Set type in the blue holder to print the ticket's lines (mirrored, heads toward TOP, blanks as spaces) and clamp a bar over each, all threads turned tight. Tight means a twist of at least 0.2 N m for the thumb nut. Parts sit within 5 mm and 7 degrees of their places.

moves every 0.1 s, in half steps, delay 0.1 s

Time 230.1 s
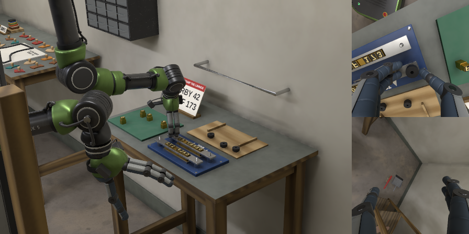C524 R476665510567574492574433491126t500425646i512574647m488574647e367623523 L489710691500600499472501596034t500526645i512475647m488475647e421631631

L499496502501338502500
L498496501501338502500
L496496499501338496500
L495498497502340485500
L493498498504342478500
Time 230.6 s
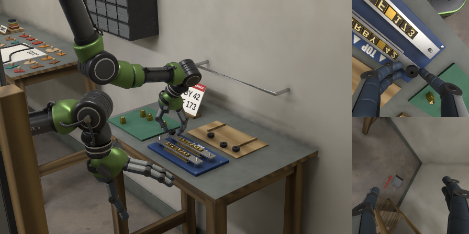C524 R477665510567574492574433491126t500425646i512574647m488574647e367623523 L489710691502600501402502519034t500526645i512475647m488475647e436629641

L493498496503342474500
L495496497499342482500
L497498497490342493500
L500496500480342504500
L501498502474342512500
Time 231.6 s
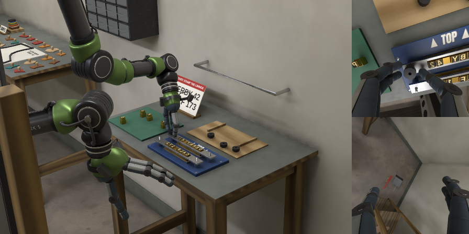C524 R477665510567574492574433492126t500425646i512574647m488574647e367623523 L489710692499600501537501407033t500526645i512475647m488475647e431629645

L497496497499338498500
L499498496499338498500
L499498498501338498500t500499501i500502500m500502500
L499500498501350498500t500496501i500506500m500506500
L500498500503364497500t500495500
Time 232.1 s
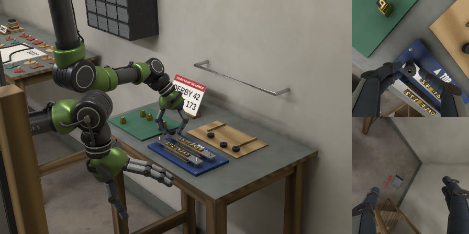C524 R476665510567574492574433491126t500425646i512574647m488574647e367623523 L489710691498600499600502491032t500525646i512476647m488476647e419632631

L502498499503380497500t500494500i500506500m500506500
L504498499503412497500i500502500m500502500
L504498499503448495500t500494498i500504499m500504499
Lt500487495i500509497m500509497
hold
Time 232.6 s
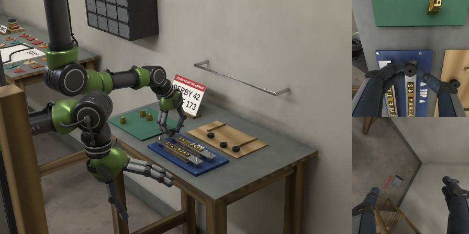C524 R476665510567574492574433491126t500425646i512574647m488574647e367623523 L489710691500600500585500553020t500519645i512482647m488483647e413632625

Lt500488496i500511496m500508497
Lt500489496
L498498499500502500500t500490496
L498498499501528502500
L498498499501560502500
L498498499500592500500
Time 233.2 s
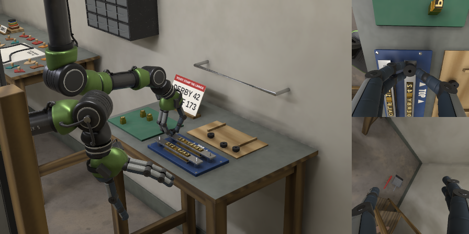C524 R477665510567574492574433491126t500425646i512574647m488574647e367623523 L489710691500600500585500553016t500518645i512482646m488486646e413632625

L498498501499618498500t500488496i500512496
L500496500499638498500t500485494i500514495m500508497
L500496500499652496500t500482493i500515494m500510496
L502496501499658496500t500483493
L502496501497662497500
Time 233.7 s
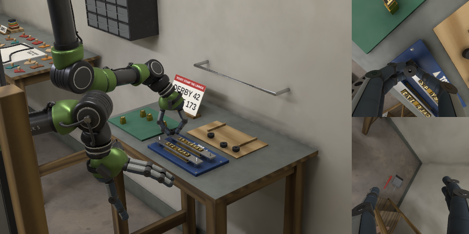C524 R476665510567574492574433491126t500425646i512574647m488574647e367623523 L488710691498600500598502480016t500517645i512483646m488486645e418632631

L502496501497662497500
L502496501498664499500
L504496501499664498500
L504496499506662498500
L503496497515660494500
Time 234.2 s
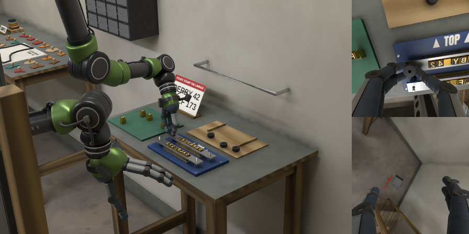C524 R476665510567574492574433491126t500425646i512574647m488574647e367623523 L488710691500600502517502401016t500517644i512483646m488486645e432629646

L503496497521658492500
L503496495521660494500
L505496496513660502500
L506496498506662513500
L508496498496660522500
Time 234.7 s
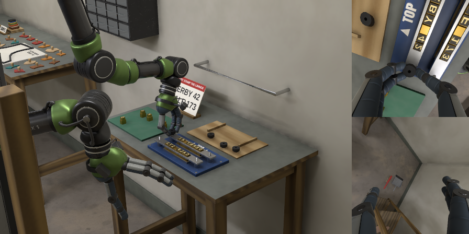C524 R476665510567574492574433492126t500425646i512574647m488574647e367623523 L487710692510599509429513430016t500517644i512482647m488485646e433629644

L510496497493660525500
L507496496496660522500
L507496494499662513500
L502496493502662506500
L500496492503664503500t500481492i500515494
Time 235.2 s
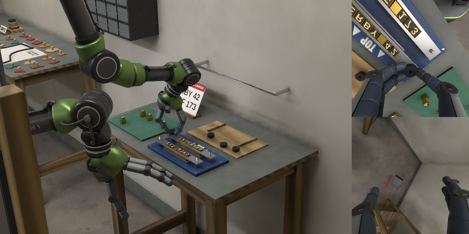C524 R477665510567574492574433492126t500425646i512574647m488574647e367623523 L489710692502600500404502529016t500519645i512484646m488487645e436629641

L500496492502664501500
L498498494502664501500
L498498494502664499500
L498496494504660499500t500486495i500510496m500506498
L498496494503646497500t500496499i500503499m500502499
